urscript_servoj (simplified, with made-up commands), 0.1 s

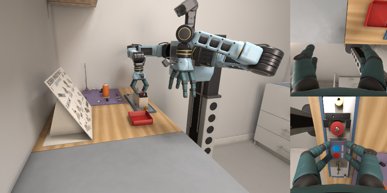R joints 89 42 -95 128 -92 84 -93, 330 -87 98, -5 4 -100, 100 -1 -5, 33, tips 19 -25 130, 19 24 131, -19 24 130, -19 -25 130. L joints 100 103 -77 138 -75 106 -54, 285 362 219, 0 0 -100, 0 -100 0, 112, tips 19 66 131, 19 -66 131, -19 -66 131, -19 66 131. Torso joints 680. Base. Camera 658 1001 406, -31 -91 -29, -95 31 2
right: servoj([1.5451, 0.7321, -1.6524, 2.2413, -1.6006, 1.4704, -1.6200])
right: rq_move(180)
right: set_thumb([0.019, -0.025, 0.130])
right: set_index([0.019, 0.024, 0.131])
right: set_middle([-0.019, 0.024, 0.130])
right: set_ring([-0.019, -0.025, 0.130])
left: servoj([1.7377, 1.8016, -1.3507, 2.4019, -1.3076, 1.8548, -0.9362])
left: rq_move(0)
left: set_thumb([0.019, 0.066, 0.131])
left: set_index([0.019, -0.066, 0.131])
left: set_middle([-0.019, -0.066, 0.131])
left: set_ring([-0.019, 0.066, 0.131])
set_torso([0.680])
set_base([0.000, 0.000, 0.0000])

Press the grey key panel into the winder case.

right: servoj([1.5537, 0.7095, -1.6671, 2.2546, -1.6398, 1.4862, -1.5806])
right: rq_move(213)
right: set_thumb([0.019, 0.000, 0.120])
right: set_index([0.020, -0.016, 0.108])
right: set_middle([-0.018, -0.016, 0.108])
right: set_ring([-0.018, 0.015, 0.108])
left: servoj([1.7370, 1.7978, -1.3509, 2.4006, -1.3078, 1.8549, -0.9338])
set_base([0.000, 0.000, -0.0003])
